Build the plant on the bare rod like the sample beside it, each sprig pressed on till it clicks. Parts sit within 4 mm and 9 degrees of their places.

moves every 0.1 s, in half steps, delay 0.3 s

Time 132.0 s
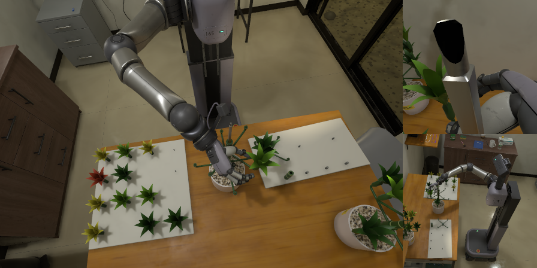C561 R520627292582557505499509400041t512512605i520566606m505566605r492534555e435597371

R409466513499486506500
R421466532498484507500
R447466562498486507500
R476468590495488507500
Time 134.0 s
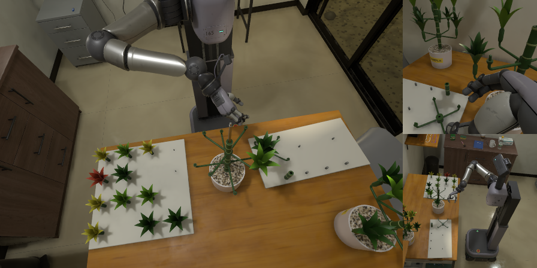C561 R526644345569571511512503401042t512512605i520566606m505566605r492534555e420602380

R555608454497494505500e571560474
R551604442497490505500e574548478
R543596435497490505500e572540482
R538584435497490505500e572532484
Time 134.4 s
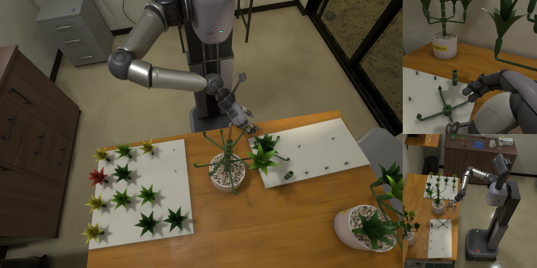C561 R538666343567574510513502401042t512512605i520566606m505566605r492534555e435616372

R530564448497492502500
R524544463497494502500
R514524482
R507510492
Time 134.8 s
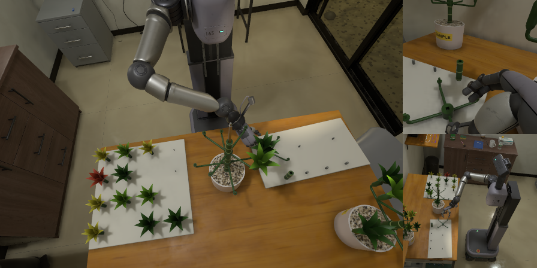C561 R546683332564576513519501402042t512512605i520566606m505566605r492534555e448623369

R502502499500500500500
R501498502
hold
R502500503
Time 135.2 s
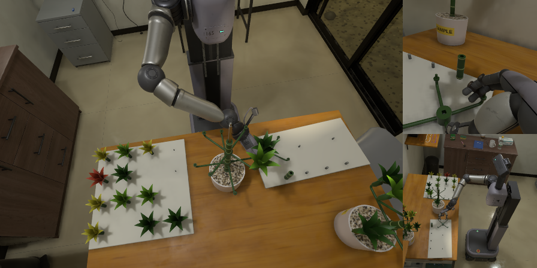C561 R548688328563577513521500402042t512512605i520566606m505566605r492534555e451624368

R512514503
R525528506
R533538507
R533540507
R528534506
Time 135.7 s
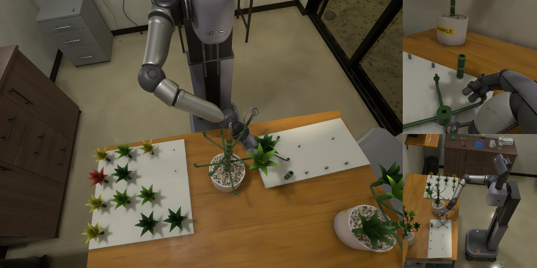C561 R549689328563576513521500402042t512512605i520566606m505566605r492534555e453626368

R522526505
R514514504
hold
hold
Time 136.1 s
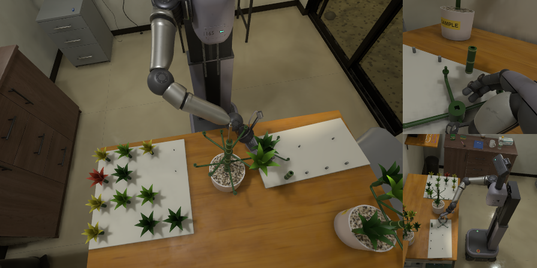C561 R554696329563576513521500402042t512512605i520566606m505566605r492534555e459631369

Rt500506500i500495500m500496500
Rm500495500
Rt500506500i500494500m500495500
Rt500506500i500494500m500495500
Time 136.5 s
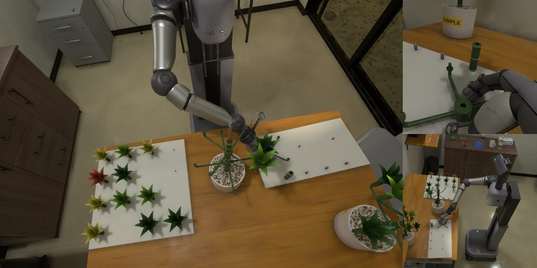C561 R555697329563576513521500402041t512512605i520566606m505566605r492534555e460631370

Rt500505500i500494500m500495500
Rt500505500i500494500m500495500
Rt500505500i500494500m500495500
Rt500505500i500494500m500495500
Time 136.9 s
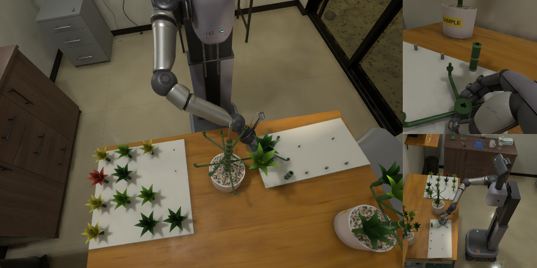C561 R556697329563576513521500402029t513518605i520560606m505561605r492534555e460631370

Rt500500499i499499500m500495500
Rt500505498i499497499m500498499
Rt501510497i499495498m500497498r500500498
Rt501514496i499493497m500496497
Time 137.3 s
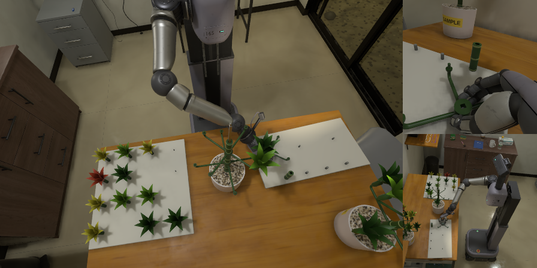C561 R555697329563576513521500402019t513522605i521554606m505555606r492534555e460631370

R501496502t501513497i499494498m500495498r500500497
R501482502
R501464502r500500498
R500450503i499493498r500500498
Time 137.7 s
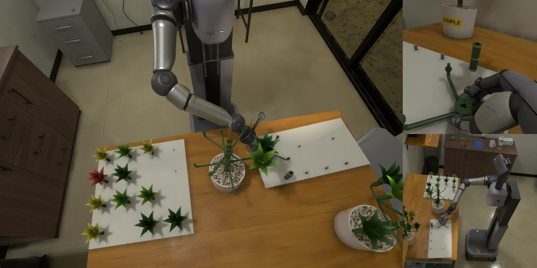C561 R556697329563576513521500402018t513524604i520554605m505555605r492534554e460631370

R498448501e487468490
R498462501t501511497r500500498e489478493
Re495490497
R502494503r500500498
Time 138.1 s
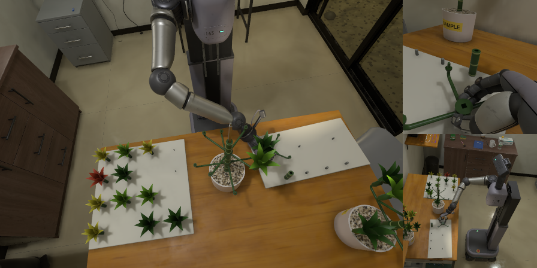C561 R556691329563576513521500402018t512524604i520554605m506556605r492534551e458626368

hold
hold
R498478507500504500500r500501498
R493456513500508500500
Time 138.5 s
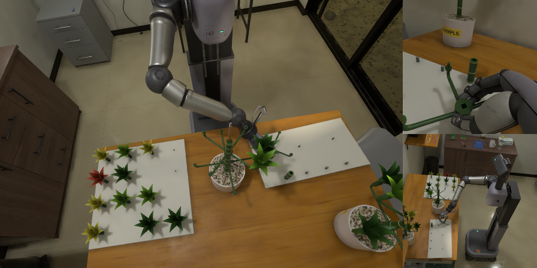C561 R555688329563576513521500402018t512524604i520554605m506555605r492534549e457625368

R485426522500516500500
R478406533500522500500e460466498
R472388539500528500500m499494498r500501500e456458499
R471380543501530502500e462454500
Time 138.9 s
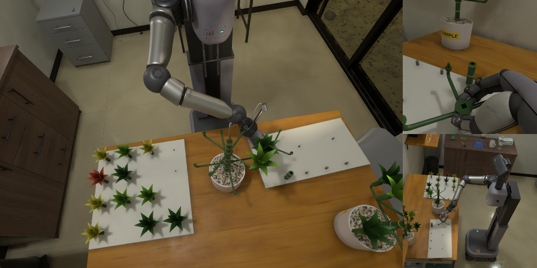C561 R554682331564576511516500401018t512524604i520554605m506555605r492535547e454622367

R468376543501532502500
R465376540501530502500
R463376537498530501500
R459374532498530501500
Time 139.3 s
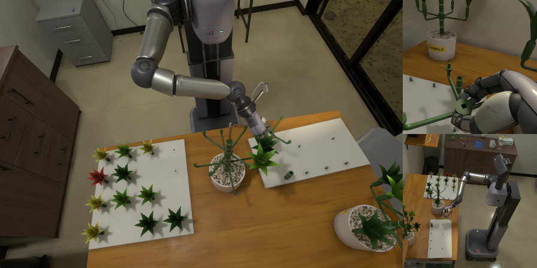C561 R549661337564577499499500400017t512524604i520554605m505555605r492536547e447614367

R455376527500528500500e482440506
R451376518501526502500e477444510
R445380508501522502500
R440380499500520503500
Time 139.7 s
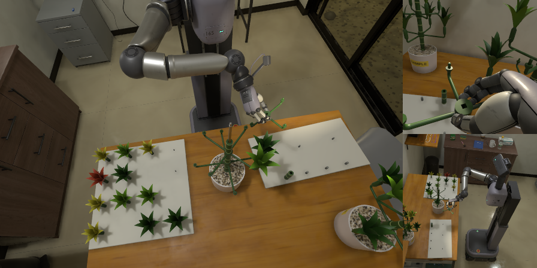C561 R542640343563577487481500402017t512524604i520554605m505555605r492536547e443603367

R437384491501518502500
R435384488501518502500
R434386481501518502500e464454528
R433390474501520502500e468460528
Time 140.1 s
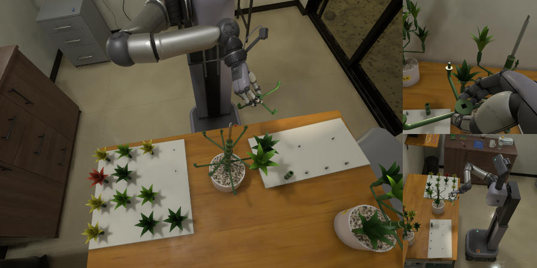C561 R531619343560577480468500405017t512524604i520554605m505555605r492536547e437593371

R433396461501522502500e476466524
R434404445501524502500e485470520
R438422424501528502500
R445444408498530501500
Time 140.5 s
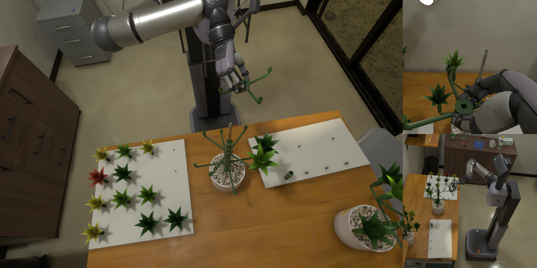C561 R519600338557578473457501410017t512524604i520554605m505555605r492536547e431585376

R458468398498530501500
R469488399498528501500
R484502416500522500500
R496508440498514501500
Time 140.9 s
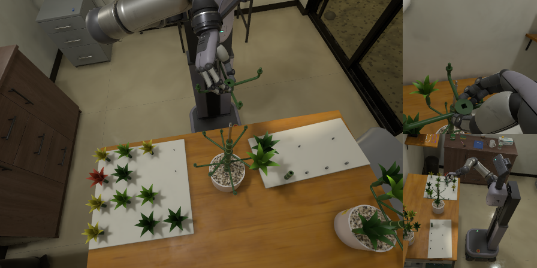C561 R508588323551578464442501418017t512524604i520554605m505555605r492536547e432581377

R502508468
hold
R502500499
hold
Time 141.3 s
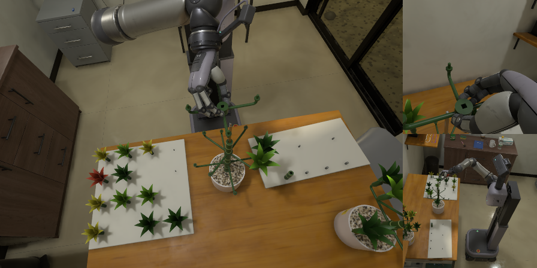C561 R506589310547579460434501424017t512524604i520554605m505555605r492536547e435581375

R501498502500502500500
hold
hold
R512502499499498498500
R521504494
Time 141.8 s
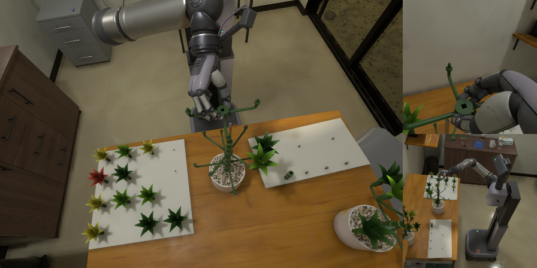C561 R506590309547578459434500425017t512524604i520554605m505555605r492536547e436581375

R525508490497496500500
R524508489
R517508492
R512508496
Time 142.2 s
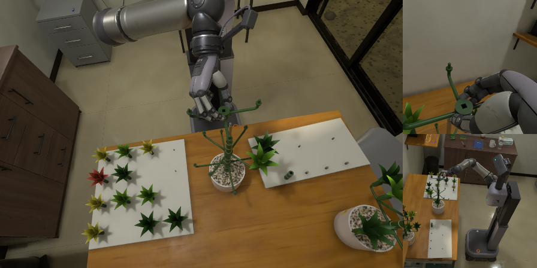C561 R507590309547578459434500425017t512524604i520554605m505555605r492536547e437581374

R507508499
R504508502
R502510503e498510497
R502514503e496514495
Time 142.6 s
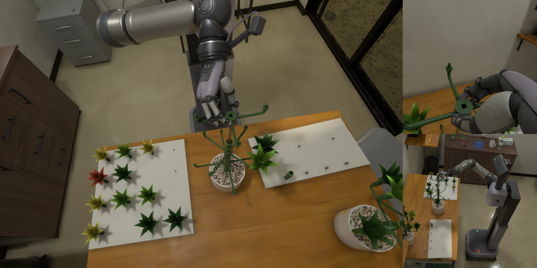C561 R510592307547578459435500424017t512524604i520554605m505555605r492536547e439582373

R502516503
R501516502
R502510503
hold
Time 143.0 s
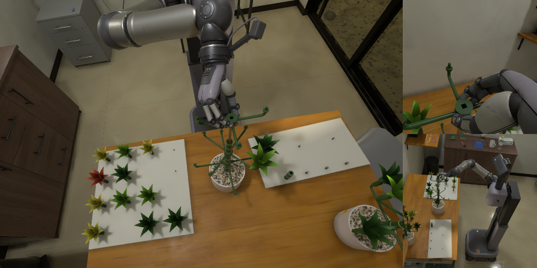C561 R510594307548578459435499424017t512524604i520554605m505555605r492536547e439583373

hold
hold
R501514502
R502528503
